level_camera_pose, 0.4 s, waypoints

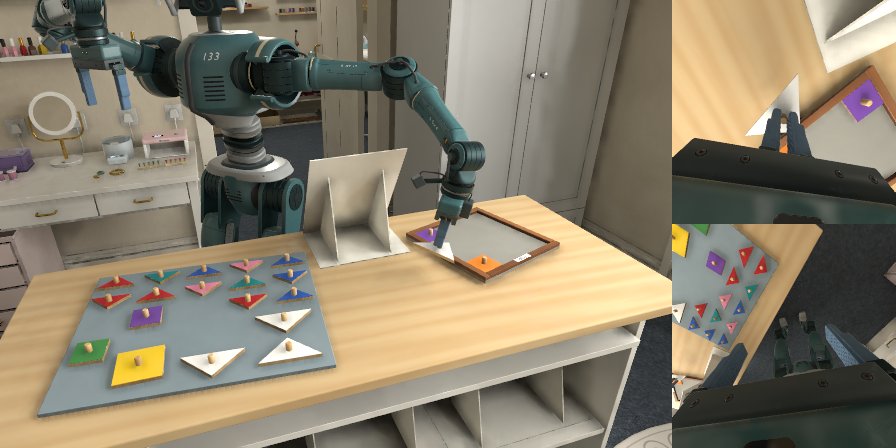R -519 209 1068, 0 100 0, -86 0 51, 110. L 221 526 958, -19 98 7, 35 0 94, 10. Base. Camera 613, -2 45 89, 100 4 0
R370552517500600500414500551110 L555632490481598507535500594010 B500500500

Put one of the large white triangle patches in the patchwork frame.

L568635507482598510547500588000
